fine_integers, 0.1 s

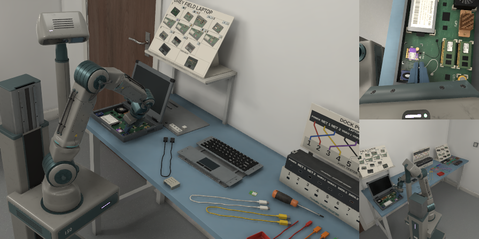R 13 428 30, -46 2 -89, 2 100 0, 2. Base. Camera 1124 -801 1013, -49 73 -48, 80 59 8
1347,42806,2996,-307,-26648,-141,189,0,0,0

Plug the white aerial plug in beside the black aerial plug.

1326,42869,2995,-296,-26657,-148,0,1,9,0
